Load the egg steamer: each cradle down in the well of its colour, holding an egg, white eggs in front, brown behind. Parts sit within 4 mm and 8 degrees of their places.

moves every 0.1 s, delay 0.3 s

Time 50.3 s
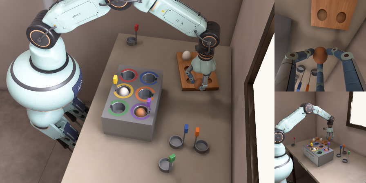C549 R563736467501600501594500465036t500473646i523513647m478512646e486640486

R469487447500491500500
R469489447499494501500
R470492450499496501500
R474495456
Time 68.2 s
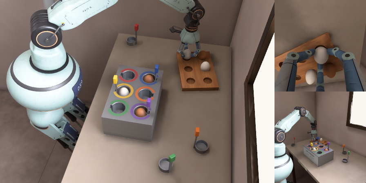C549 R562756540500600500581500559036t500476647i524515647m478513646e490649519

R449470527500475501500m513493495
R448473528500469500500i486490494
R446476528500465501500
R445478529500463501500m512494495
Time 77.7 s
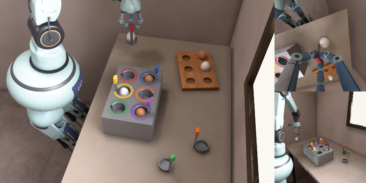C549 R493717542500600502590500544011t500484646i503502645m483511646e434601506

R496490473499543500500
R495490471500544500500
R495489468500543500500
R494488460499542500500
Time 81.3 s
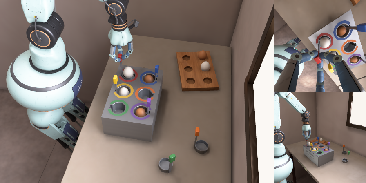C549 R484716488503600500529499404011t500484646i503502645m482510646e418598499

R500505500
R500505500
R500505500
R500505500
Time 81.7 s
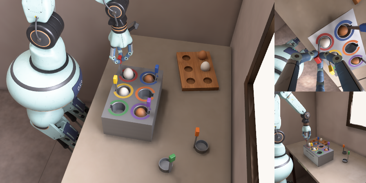C549 R484718488503600500529499404011t500484646i503502645m482510646e419598499

R500505500
R499505500
R499505500
R500505499t499516492i491493494
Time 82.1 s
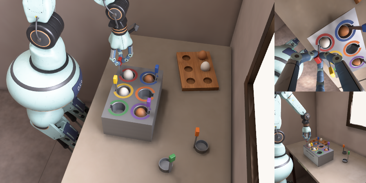C549 R484721488503600500529499404011t500484646i503502645m482510646e421598499

R500505499
R500504500
hold
R500500500
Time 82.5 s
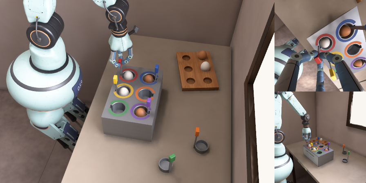C549 R484723487503600500529499404011t500484646i503502645m482510646e423599498

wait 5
Rt499513493i493495495m515488491
R500501500t500505498i497498498m506495497
Rt500499500i501500500m499500500
R500499500t500497500i503501500m497501500
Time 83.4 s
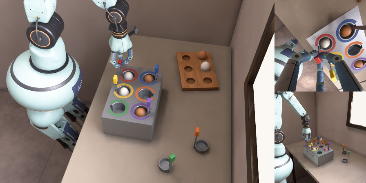C549 R484724487503600500529499404011t500484646i503502645m482510645e424599498

R500491500t500495500i504502500m496502500
R501482501t500484500i524514501m486508500
R508478504500498500500t500475500i530518501m478512500
R518479509500496500500t500482500i526515501m484509500
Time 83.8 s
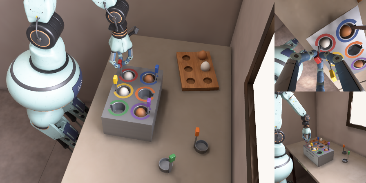C549 R484724487503600500529499404015t500481646i505503645m481512646e424599498

R535487518500492500500t500491500m494503500
R549497526500487500500
R558504531500480501500
R559508532500472501500
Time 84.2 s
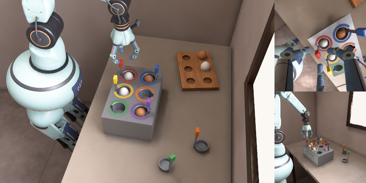C549 R488715489503600500532499405062t500460646i530517646m463521646e420598499

R559512532501464500500i501501500
R557514530501459499500
R556515529501455499500
R554516529500454500500
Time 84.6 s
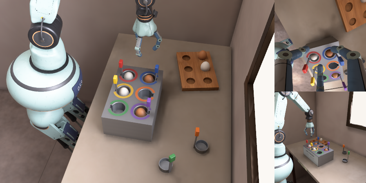C549 R511716502501600500558499419067t500458646i535520646m464521646e440603499

R555518529500455500500
R555520529500457499500
R556522529500463499500
R557524530501469499500
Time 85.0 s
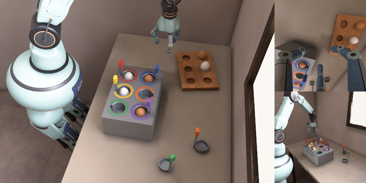C549 R535722515500600500596501471068t500458646i536521646m464521646e462614505

R556526530501478499500
R554528528500485499500
R547530524500491498500
R537529519500495498500
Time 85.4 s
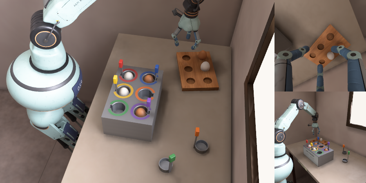C549 R556729526499600500598501520068t500458646i536521646m464521646e482634512

R523523511
R511517505
R504509501501500498500
hold
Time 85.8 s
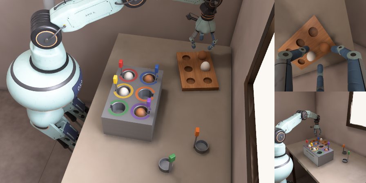C549 R579742539499600499591501541068t500458646i536521646m464521646e497664520

hold
hold
R501506500t500505500i496497500m504498500
R500514500
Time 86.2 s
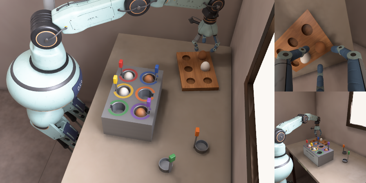C549 R582747540501600500591499541068t500458646i536521646m464521646e498670521

R500523500t500505500
R500527500500500501500t500505500i496498500m504498500
R500524500t500505500i496498500m504498500
R500515500t500505500i496498500
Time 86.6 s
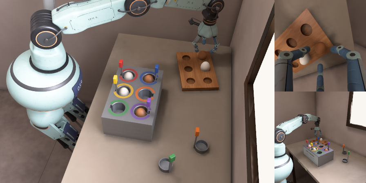C549 R582750540501600500591499541062t500461647i534519646m466519646e498672521

R500506499t500505500i496498500m504498500
Rt500505500i496498500m504498500
Rt500505500i496498500
Rt500505500i496498500m503498500
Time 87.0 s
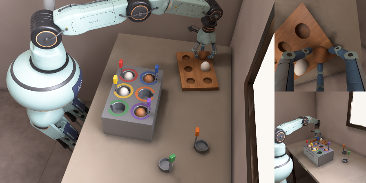C549 R582759540500600500591500541053t500467647i530517646m470518646e500678521

Rt500505500i496498500m503498500
Rt500505500i496498500m503498500
Rt500499500i501500500m503498500
Rt500499500i501500500m504498501
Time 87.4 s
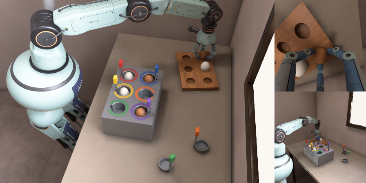C549 R582760540500600500591500541042t500473647i525515646m474515646e500678521

Rt500505498i495496498m504498499
Rt500510497i489494496m508495497
Ri488493496m509495496
Ri489494496
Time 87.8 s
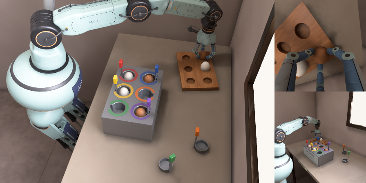C549 R582760540500600500591500541039t500474647i525515647m476514647e500678521

Rm509495496
hold
R500499500
R500491500
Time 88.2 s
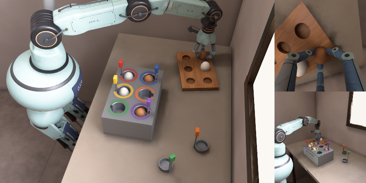C549 R582760540500600500591500541036t500476647i524514646m477513647e500678521

R500481498
R499470489500499500500
R497464475500498500500
R496463459500497500500t500510496i487493495m511494495
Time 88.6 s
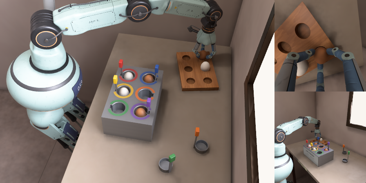C549 R582759540500600500591500541036t500476647i524514646m477513646e499677521

R494468447500496501500t500511496i486492495m512493495
R493474441500495501500i485492494m513493494
R493479439500493500500
R493482437500490500500
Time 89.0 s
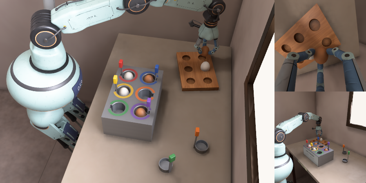C549 R581744530500600500590500544036t500476647i524514646m477513646e497663515

R493485437500489500500t500509497i487493495m510494496
R493487437500488500500t500508497i489494495m509495496
R493488436499487500500i489495496m508495497
R493489437499488500500i488494495m510495496
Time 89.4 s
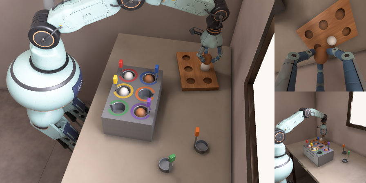C549 R578735503500600501585500553035t500477646i523514647m477513646e494651501

R493490436500488500500t500510496i487493495m512494495
R493492436500489500500t500511496i486492494m513493494
R493494437499490500500
R493495436499492500500
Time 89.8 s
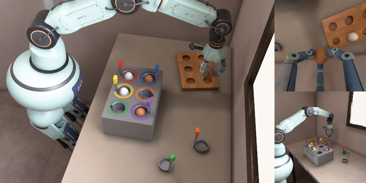C549 R575729476500600500574500568036t500476647i523514647m477513646e491648488

R493495436500494500500
R493497435499496498500
R493499438498497496500
R493501446497498495500
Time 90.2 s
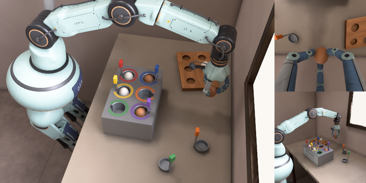C549 R572726448500600500562500578035t500477647i523514646m477513646e491652475

R495504456496499495500
R497505470496500496500
R498506483
R499505493499500499500t500507497i490494496m509496497
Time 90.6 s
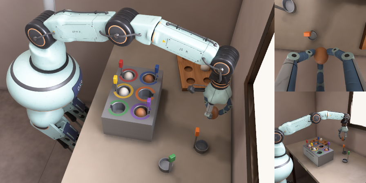C549 R569726421505600499558498581035t500477647i523514646m477513646e489661462

R501504499
hold
hold
R500500500
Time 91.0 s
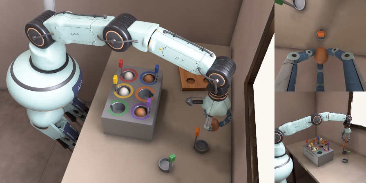C549 R568728412508600495558499581035t500477647i523514647m477513646e488663458

hold
R499501500
R498507500
R497516500501501502500
R494530500503501504500
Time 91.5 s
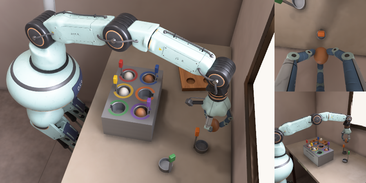C549 R568728412509600495558499581036t500477646i523514647m477514646e488662458

R492539499503501505500
R492540499502501504500
R493538501502500503500
R494533501501500502500
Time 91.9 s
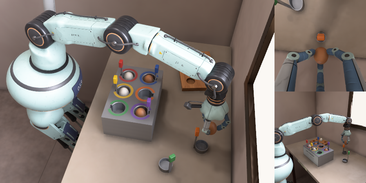C549 R567736412506600497559499581036t500477646i523514647m477514646e488666457

R496527500
R498522500
R500518501
R501512500m510496497
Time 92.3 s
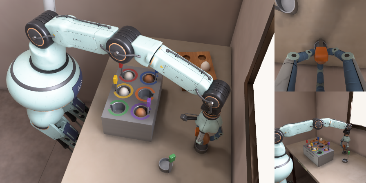C549 R564752412501600500559500581036t500477646i523514647m477514646e490674455

R500506500
R499503500
hold
hold
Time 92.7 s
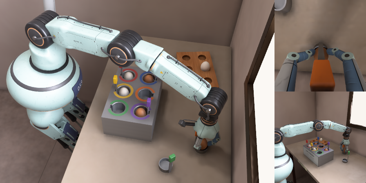C549 R563760412500600500559500581036t500477646i523514647m477514646e490678455

hold
Rt500503499i495497498m505498498
Rt500499500i499500500m500499500
Rt500498500i502501500m498501500
Rt500496500i503502500m496502500
Ri503502500
hold
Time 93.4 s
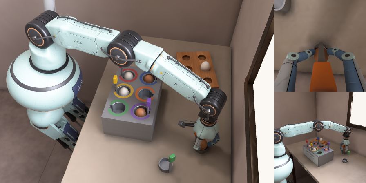C549 R563761412501600500559500581038t500476647i524515647m476514647e490678455

Rt500497500i500499500m501500500
Rm501500500
R501496500m501499500
R500491500
R499481500
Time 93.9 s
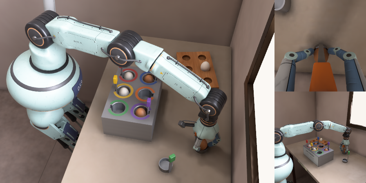C549 R563761412500600500559500581045t500472647i527517647m473516647e490678455

R498470500
R494466501
R490467502501500501500
R489474502
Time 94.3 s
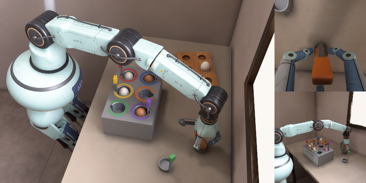C549 R563757412501600499559500581045t500470647i526515647m474515647e490675455

R490485501
R492493501
hold
hold
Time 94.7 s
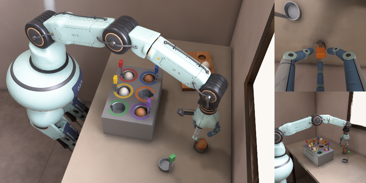C549 R560743412500600500559500581044t500470647i526515647m474515647e487663457

hold
R500500500
Rt500505500i496497500m504498500
R501500499
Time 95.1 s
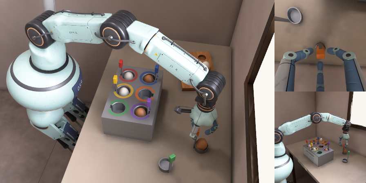C549 R557741413500600500559500580044t500470647i526515647m474515647e486659457

R502500499t500505500i496497500m504498500
Rt500505500i495497500m504497500
Rt500505500i495498500m504497500
Rt500505500i495498500m504497500
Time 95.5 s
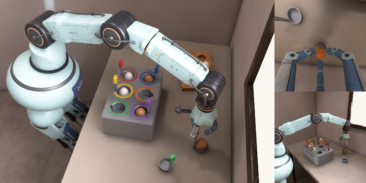C549 R558741412500600500559500581037t500474646i523513647m477514647e486659457

Rt500505500i495497500m504498500
Rt500505500i495497500m504498500
Rt500499500i500499500m504498500
Rm504498500
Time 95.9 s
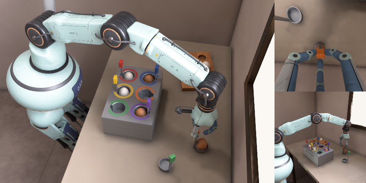C549 R558741412500600500559500581026t500480647i519511647m481511647e486660457

Rt500499499m504498500
Rm505498500
Rm505497500
Rm505497500
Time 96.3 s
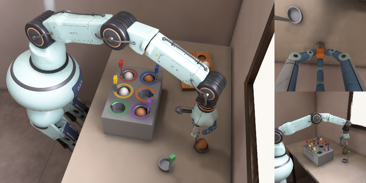C549 R558741412500600500559500581023t500479647i518511647m485508647e486660457

Rm505497500
Rm505497500
Rm505497499
Rt500504499i493496497m504497497
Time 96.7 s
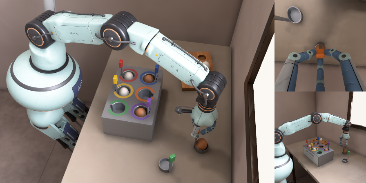C549 R558741412500600500559500581019t500479646i518511647m491506647e486660457

Rt500510496i486492493m511494492
Rt500514493i481489489m515491488
R500499500
Rt500513494i483489490
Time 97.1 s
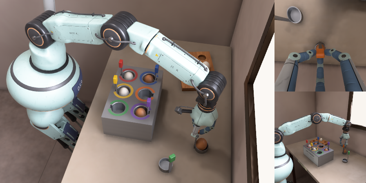C549 R558741412500600500559500581015t500480646i517510647m495503646e486660457

Ri484488490
Rt500513494i484487490m514492490
Rm515492490
Rt500514494
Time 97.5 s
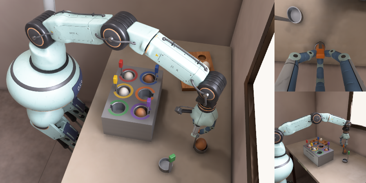C549 R558741412500600500559500581012t500482645i515511646m496502645e486660457

Rt500514493i483486489m515492489
R500499500
R500492500500501500500
R499482501500505500500
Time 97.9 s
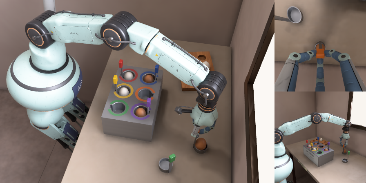C549 R558741412500600500559500581011t500482646i515510646m496502645e486660457

R494469507500515500500
R488461512500524500500
R485462516500534500500
R483470517500541500500
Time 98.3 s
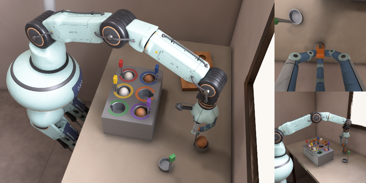C549 R557736413500600500564500576011t500482645i515510646m496502645e486658457

R484478516500543501500
R486482514500544501500t500515493i483485489m514493490
R487485514500545501500
R487487513500544500500
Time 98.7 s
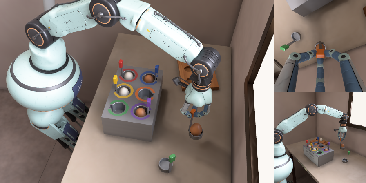C549 R551721420501600500594499533011t500482645i515510646m496502645e479641463

R488488513500544500500
R488488513500545501500
R488489513500545501500
R488490512500544501500
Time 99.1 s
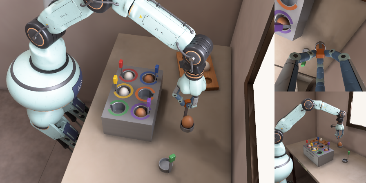C549 R545715426501600499595499468011t500482645i515510646m496502645e473631468

R487490513500545501500i484484489
R487491513500545501500
R486491514500545501500
R484490516500544501500
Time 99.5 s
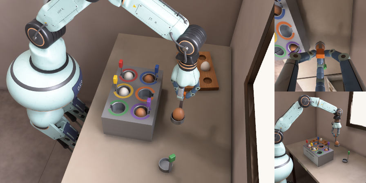C549 R540711431500600499554500416011t500482645i515510646m496502645e468624472

R481489519500544501500
R478489523500543501500
R471489530500541501500
R466491535500535501500i484484489m513493491
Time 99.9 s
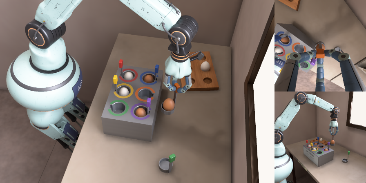C549 R533707438499600500490500400011t500481646i516510646m497502645e462618477

R467498534500523501500
R473506528500510501500
R484510517500503500500
R493511507
